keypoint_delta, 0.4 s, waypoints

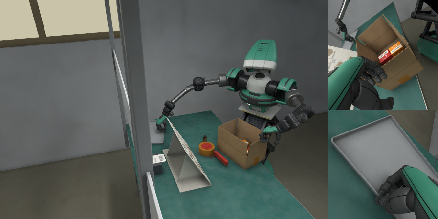R -50 1001 1613, 21 98 4, -95 21 -24, 0, tips 17 41 124, 20 54 125, 4 51 123, -12 46 120, -27 51 109. L 573 802 1121, -1 100 0, 51 0 -86, 40, tips 15 -19 124, 21 -74 126, 4 -74 125, -12 -75 121, -27 -77 110. Base. Camera 1021, -2 45 89, 100 5 0

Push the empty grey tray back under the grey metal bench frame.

R500479500499501500499501500t500499500i500501500m500501500r500501500l500501500 L492500507502499497498499504t500500500i500500500m500499500l500500500
